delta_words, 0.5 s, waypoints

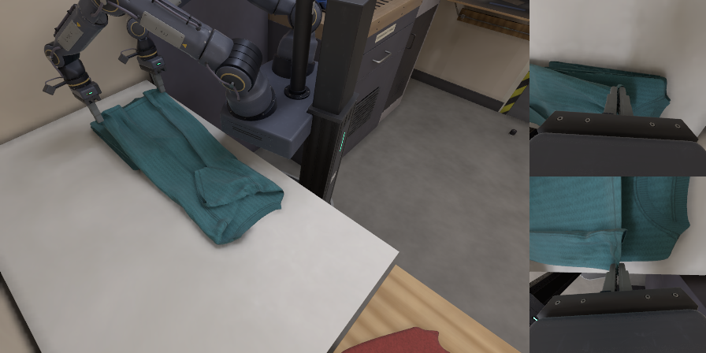R -393 657 1023, 13 98 -12, -72 18 68, 4. L -565 657 842, 12 98 -12, -71 17 68, 3. Base. Camera 756, 0 75 66, 100 0 0

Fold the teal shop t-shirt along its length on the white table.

R left 22 down 18 away 19 tipaway 0 close 3 L left 21 down 18 away 19 tipaway 0 close 2 B500500500
